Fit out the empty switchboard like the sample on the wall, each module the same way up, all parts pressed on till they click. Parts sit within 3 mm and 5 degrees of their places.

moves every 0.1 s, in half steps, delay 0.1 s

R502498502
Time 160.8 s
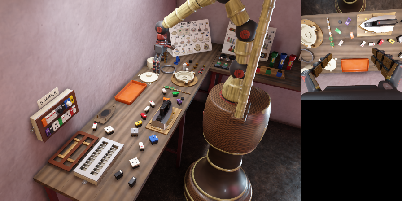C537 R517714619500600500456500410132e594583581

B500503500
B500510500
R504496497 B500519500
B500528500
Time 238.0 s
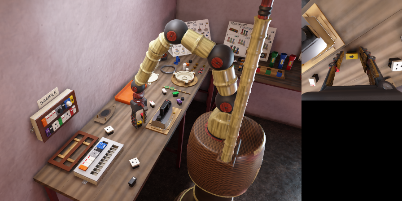C537 R482771547500600500416500445053e530611522

hold
hold
hold
hold
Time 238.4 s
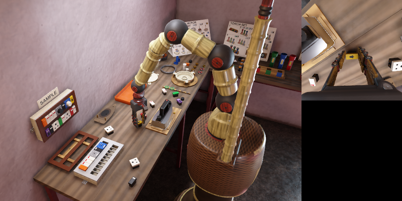C537 R482771547500600500416500445044e530611522

R502472500
R502442500
R502408500
R502390500500498500500
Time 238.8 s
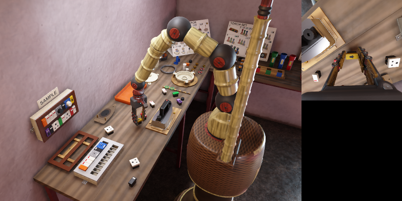C537 R482763547500600500416500445043e533607520

R497400495500490500500
R487428488500480498500
R472466475500462498500
R454490463500442500500
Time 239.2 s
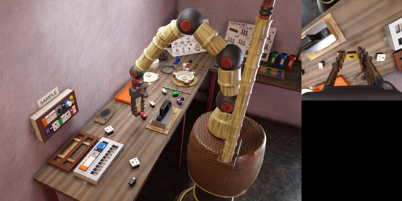C537 R480745545500600500423500437043e542596514

R443506450500426500500
R438508445500416500500
R435508444500414500500
R435508444498414502500
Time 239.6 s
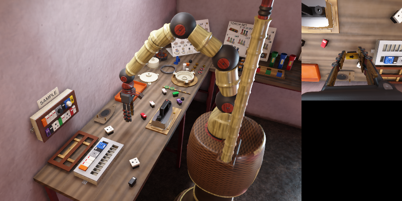C537 R467747534501600501469501405043e536599510

R436508446498412502500
R436508446498412502500
R435508444498414500500
R435508444500414500500
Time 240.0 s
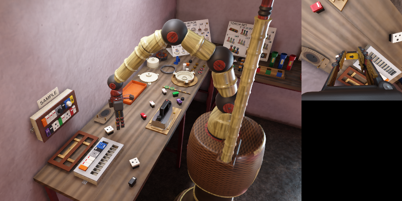C537 R450750520501600500541500409043e524606504

R436508448500416502500
R443510450498420502500
R453518459498434502500
R465526470498452502500
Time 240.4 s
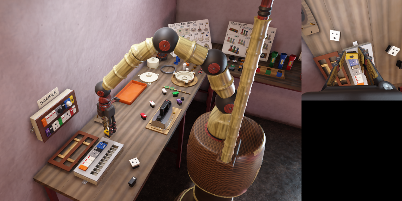C537 R438752511501600500581500442043e517611500

R483530485500474502500
R497524496
R504512499
R504500501498500500500
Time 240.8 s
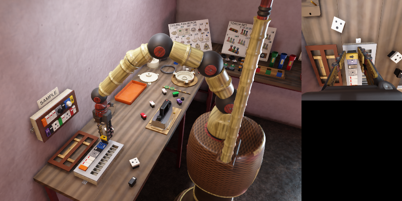C537 R435759507500600501590500456043e512616498

hold
hold
R502502500
R502506500
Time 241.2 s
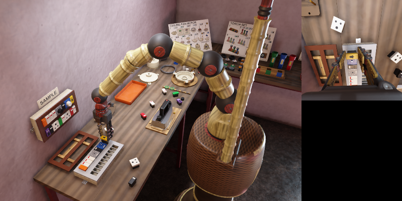C537 R435759507500600500590500456043e512617498

R502512500
R502514502
R502518502
R502518502
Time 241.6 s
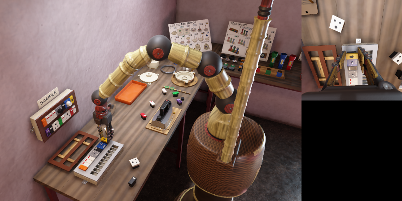C537 R434762507500600500590500456043e511618499

R502520502
R504526501
R504528501
R504528501
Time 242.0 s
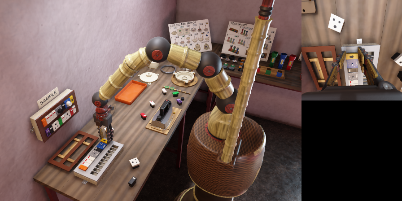C537 R434765507500600499590500456043e509621499

R504532501502500500500
R504534499
hold
hold
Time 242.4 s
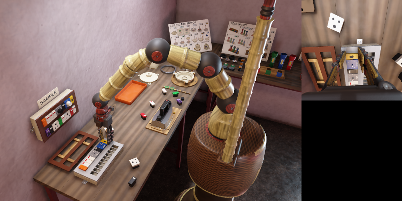C537 R434767507500600500590500456043e508622499

R504512501
R504502501
R504498501
R504494501
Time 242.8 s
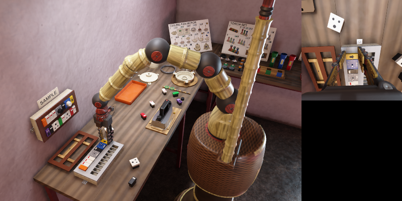C537 R434767507500600500590500456043e508622499

hold
hold
hold
hold
R504496501500500500515
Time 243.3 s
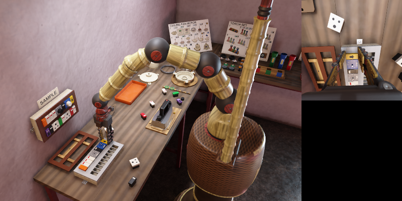C537 R434767507500600500590500456043e509621499

hold
hold
hold
hold
hold
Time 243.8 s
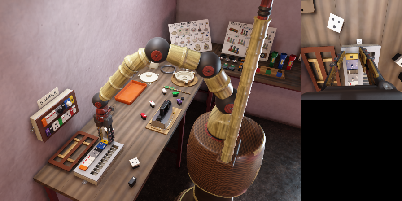C537 R435767508500600500590500456056e509621499

hold
hold
R507476503
R514454509500502500500
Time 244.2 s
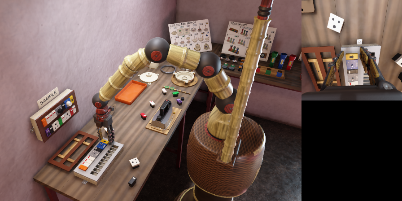C537 R435766507500600500590500456058e509621499

R539440533500506500500
R571440557500510500500
R589446574500514500500
R594452581500516500500
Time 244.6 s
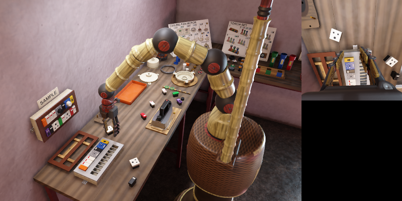C537 R445755516499600500587501451058e518612502

R594458581500514498500
R594460579502514498500
R594460579502514498500
R596456580502514498500
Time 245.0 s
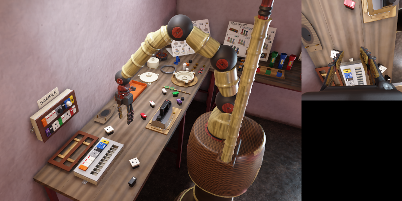C537 R467745535499600500581501441058e536598510

R596456582500516498500
R596460582500516498500
R596466582502516498500
R598474582502514498500
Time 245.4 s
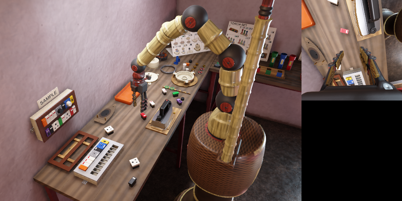C537 R484738550499600499574500433058e548593514

R599482584502514498500
R599492586502516498500
R601496586502516498500
R601498586502516498500
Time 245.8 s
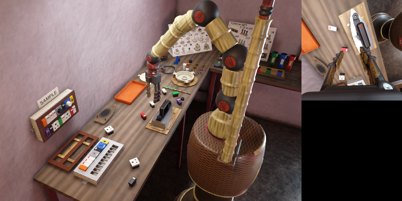C537 R505735568499600499566500425058e559589518

R601498584502516498500
R601500584502516498500
R599498584502516498500
R599500584502516498500
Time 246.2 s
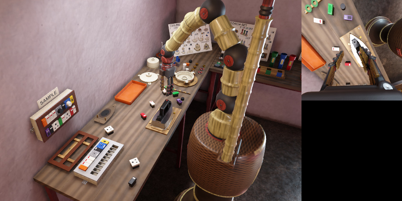C537 R529735588499600499556500417058e569589527

R596512582502514498500
R591530575502514498500
R571562559502512498500
R550586543504508497500
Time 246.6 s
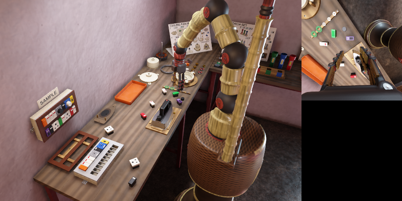C537 R546740603499600499548500412058e574592535

R530592525504504497500
R515578511
R507556503
R502532500
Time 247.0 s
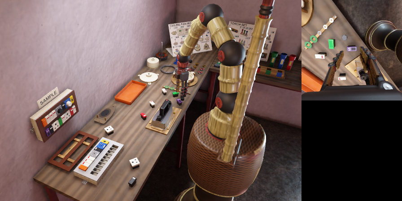C537 R551758608500600499546500411058e573602548

R502512498
hold
R500498498
hold
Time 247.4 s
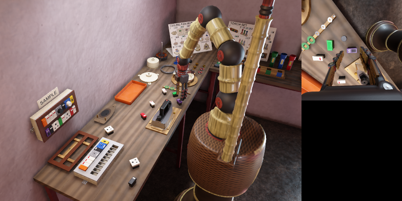C537 R552761608500600500546500411058e572605551

hold
hold
R501496496
R501496494
Re495498515
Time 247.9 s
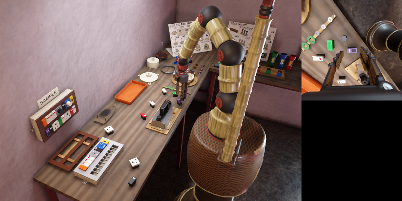C537 R551761608500600500546500411058e572605551

hold
R500498498
hold
R499508496
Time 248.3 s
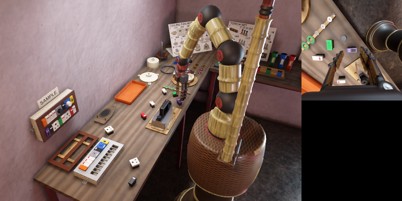C537 R551761607500600500546500411058e571604551

R499530494
R499542494500502500500
R499538496
R499524496500500500475
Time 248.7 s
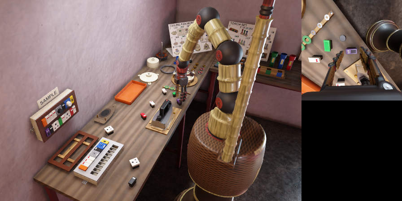C537 R551767607500600500545500411058e570608555

R499510496
R500500498
R502498498
hold
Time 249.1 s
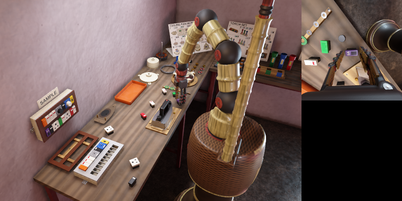C537 R550771607500600500545500411056e569610557

hold
hold
hold
hold
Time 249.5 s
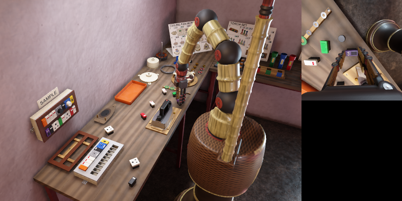C537 R551771607500600500545500411044e569610557

R501472496
R501442496
R499404496
R501380494
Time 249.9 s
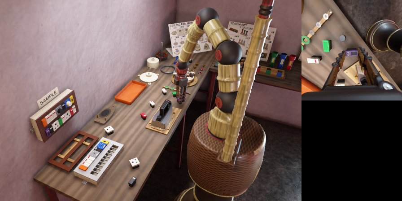C537 R551766607500600500545500411043e570606553

R496368491
R488374480498498500500
R472392463498496500500
R456418444500494500500
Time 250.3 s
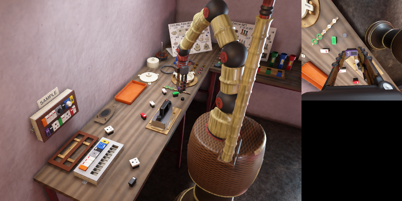C537 R549740605500600501546501411043e575592538

R439452421500490500500
R425478403498488500500
R420492396498488500500
R420496396498488500500
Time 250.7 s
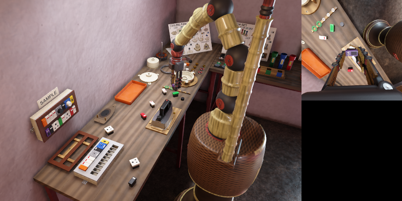C537 R537728589500600501551501414043e574585523

R420498396498486502500
R419498394496486503500
R419498394496488503500
R418498396498488502500
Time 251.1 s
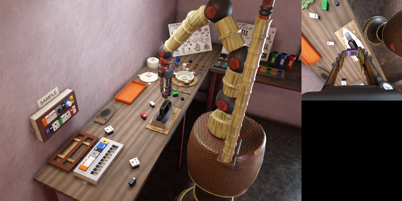C537 R519728567501600501559501420043e570583513

R418500396498488502500
R420500396496488501500
R420502396496488501500
R418504396496486503500
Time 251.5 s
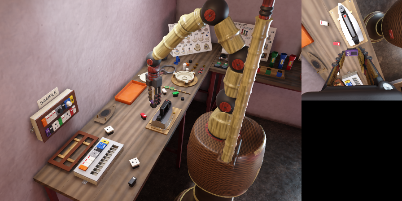C537 R502728545501600501566500425043e565584506

R420512398496488503500
R422520398498488502500
R420526400498488502500
R420528400496488503500
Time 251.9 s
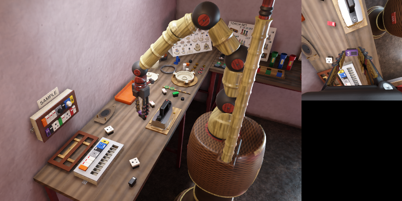C537 R484731523501600501573500431043e554586501

R423530401496488503500
R423530401498488502500
R421528402498488502500
R420528400496488503500
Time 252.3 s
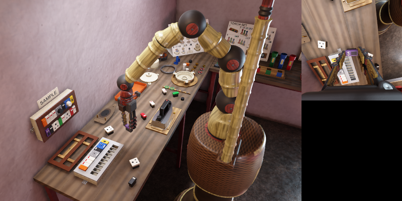C537 R467738502501600501578500438043e540593494

R422528399496488503500
R423530401498488502500
R421530402498486502500
R420530400498488502500
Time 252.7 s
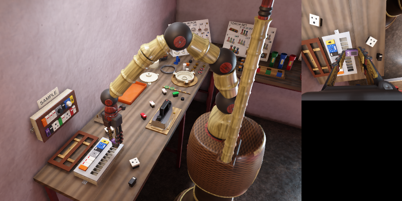C537 R450744481501600501584500445043e526602485

R423528401498488502500
R428528407498488502500
R437530421498490502500
R453534438498492502500
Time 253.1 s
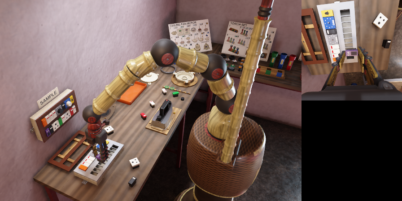C537 R433751460501600501588500453043e514614474

R472532465
R491524487
R500512500
hold
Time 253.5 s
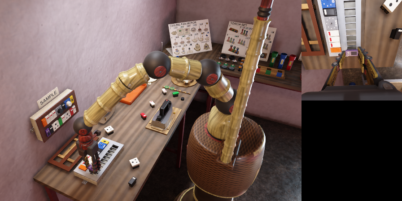C537 R426758451500600501590500456043e508622469

R502498502
hold
hold
hold
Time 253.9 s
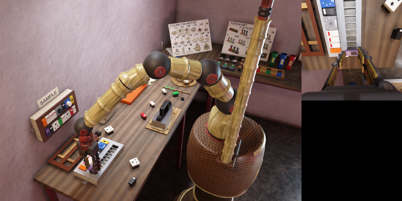C537 R426759451500600500590500456043e507623469

R505496503
hold
hold
hold
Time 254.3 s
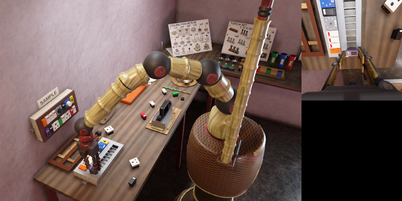C537 R426759451500600500590500456043e507622469

R502500502
R502504502
R502510502
R502514502
R502518502
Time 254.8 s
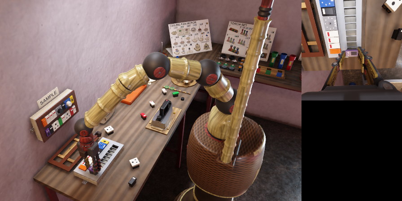C537 R426761451500600500590500456043e507624469

R502520502
R500522502
R500526500
R500528500
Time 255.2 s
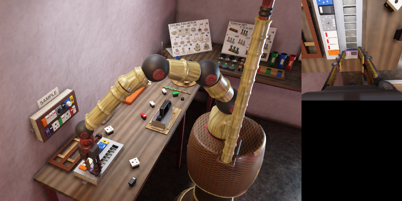C537 R426764451500600500590500456043e505626469

R500528500
R500532500
R500534500
hold
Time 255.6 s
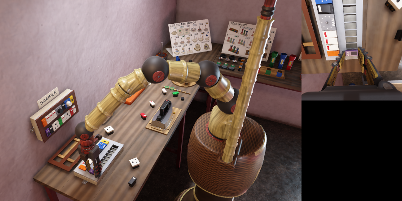C537 R426766451500600501590500456043e504628469

hold
hold
R502510502
R502500502
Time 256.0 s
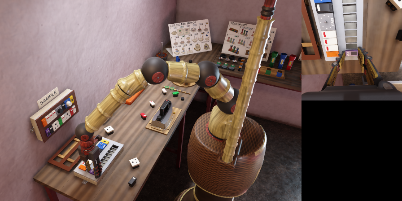C537 R426767451500600501590500456043e504629468

R502496502
R502494500
hold
R500492500
